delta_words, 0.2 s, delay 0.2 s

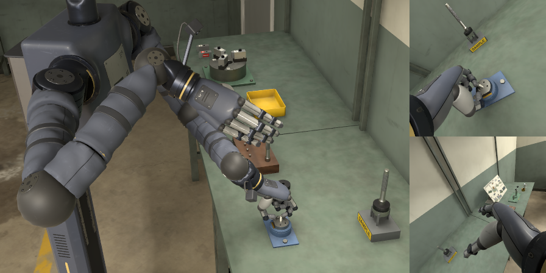R 78 517 908, 72 60 35, 46 -3 -89, 96, tips 15 -12 123, 21 106 124, 4 106 125, -13 107 122, -28 104 102. L 154 988 1147, 6 100 1, -98 7 -16, 6, tips 18 -32 106, 18 -61 108, 7 -45 70, -10 -40 62, -22 -39 56. Base. Camera 1023, -3 53 85, 100 5 0

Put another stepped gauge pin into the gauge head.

R right 0 L left 14 up 30 away 9t500500500i500501500m500501504r500500503l500500503
